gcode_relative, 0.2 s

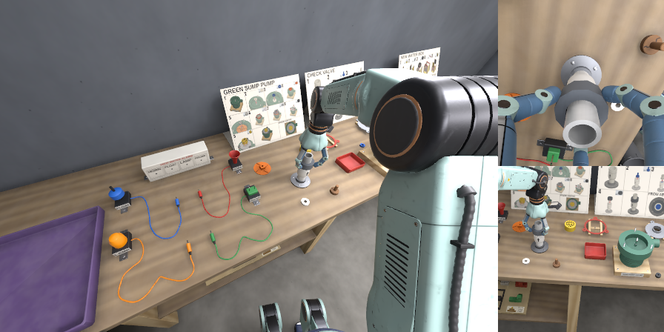R 523 -66 118, 0 0 -100, -100 -6 0, 53, tips 0 -34 146, 30 18 146, -30 17 146. Camera 56 203 618, 68 -7 -73, -10 -100 0

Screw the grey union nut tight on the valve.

G91 G1 X-0.6 Y0.2 Z0.1 A0.1 B0.0 C2.7 S56.7
M100 (thumb) 0.0 -6.7 1.0
M100 (index) 7.5 4.1 1.1
M100 (middle) -8.2 4.2 1.6
